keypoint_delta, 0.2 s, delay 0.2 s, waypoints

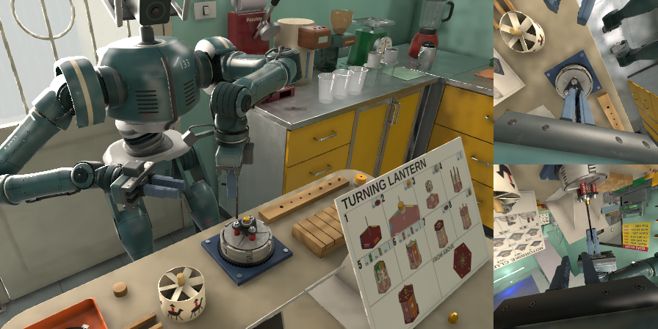R -146 444 648, 97 0 -25, 25 1 97, 22. L -27 460 667, 0 100 0, 11 -1 99, 5. Base. Camera 1456, 0 51 86, 100 -1 0

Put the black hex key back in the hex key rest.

R499500499500501500500501500 L500484500485500491515500509 B501500500
